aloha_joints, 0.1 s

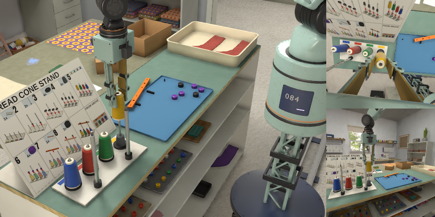R joints 39 43 96 0 41 -127, 661 -517 226, 0 0 -100, -100 4 0, 45. Torso joints 278. Base. Camera 1592 202 931, -73 -42 -54, -50 87 1
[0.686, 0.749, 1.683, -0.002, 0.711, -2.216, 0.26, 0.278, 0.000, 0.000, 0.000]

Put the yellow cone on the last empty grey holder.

[0.687, 0.769, 1.688, -0.003, 0.686, -2.216, 0.22, 0.277, 0.000, 0.000, 0.000]
